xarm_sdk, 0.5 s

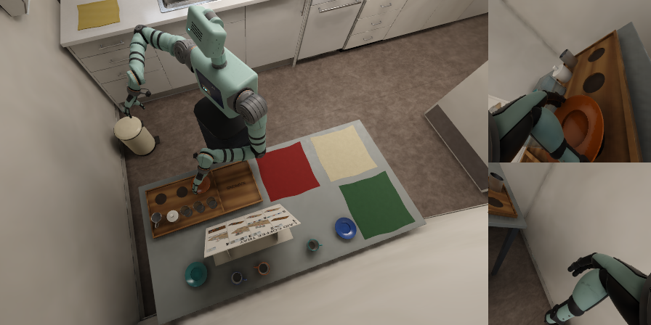R 399 -294 1061, 0 1 -100, 100 0 0, 72, tips 13 -3 105, 18 81 105, 3 82 106. L 380 212 892, 4 2 -100, -92 -38 -5, 81, tips 14 21 97, 18 -96 100, 4 -92 104. Base. Camera 431 667 2066, -25 -31 -92, -75 66 -2
right.set_servo_cartesian([399.1, -294.0, 1060.7, 179.9, -0.4, 89.9])
right.set_gripper_position(758)
right.move_thumb(12.9, -3.1, 104.7)
right.move_index(17.9, 81.3, 105.3)
right.move_middle(3.3, 81.6, 105.6)
left.set_servo_cartesian([379.8, 211.8, 892.5, -177.4, 0.2, -67.4])
left.set_gripper_position(850)
left.move_thumb(13.9, 20.6, 97.0)
left.move_index(18.3, -96.2, 99.7)
left.move_middle(4.1, -92.5, 103.9)
base.move(0.0, 0.0, 0.0)

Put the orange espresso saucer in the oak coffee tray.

right.set_servo_cartesian([399.0, -294.0, 1060.6, 179.9, -0.4, 89.9])
right.set_gripper_position(760)
right.move_thumb(13.0, -3.0, 104.7)
right.move_index(17.9, 81.4, 105.3)
right.move_middle(3.4, 81.7, 105.6)
left.set_servo_cartesian([448.0, 179.6, 889.7, -177.3, -0.1, -67.5])
left.move_thumb(11.4, 18.0, 97.6)
left.move_index(17.4, -81.0, 104.4)
left.move_middle(4.4, -84.3, 105.2)
